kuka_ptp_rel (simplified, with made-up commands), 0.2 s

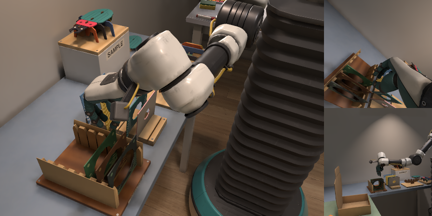R joints 39 2 57 -41 -96 77, 545 -366 140, -12 -9 -99, 9 -99 8, 11, tips 15 33 125, 24 60 125, 6 60 125, -10 41 66, -22 39 59. Torso joints 444. Base. Camera 866 -88 540, -68 -32 -65, -46 89 4

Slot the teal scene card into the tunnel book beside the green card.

PTP_REL {A1 -8.56, A2 0.86, A3 14.86, A4 1.87, A5 -0.05, A6 0.07}
SET_ring({ring_x 0.0, ring_y -1.1, ring_z 0.6})
